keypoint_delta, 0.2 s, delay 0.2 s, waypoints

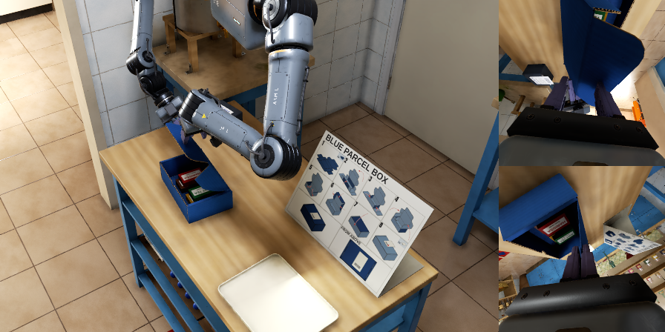R -204 1111 1448, 56 65 -52, 83 -39 40, 7. L -172 1030 1335, -22 87 45, -90 0 -44, 51. Base. Camera 1282, 0 65 76, 100 0 0

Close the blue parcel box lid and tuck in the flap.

R502500502505497502493503496 L490546494496500497504499502 B500500500
